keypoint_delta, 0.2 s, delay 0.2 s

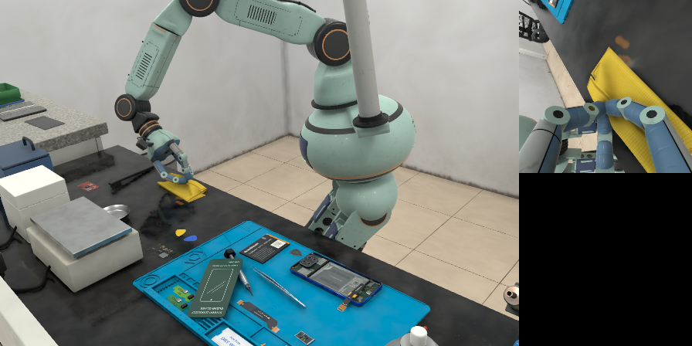R -231 532 1162, 57 64 -51, -48 77 43, 0, tips 0 -7 144, 8 3 144, -8 3 144. Camera 557, -3 42 91, 100 7 0

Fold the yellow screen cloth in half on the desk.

Rt500503499i492497496m508497496
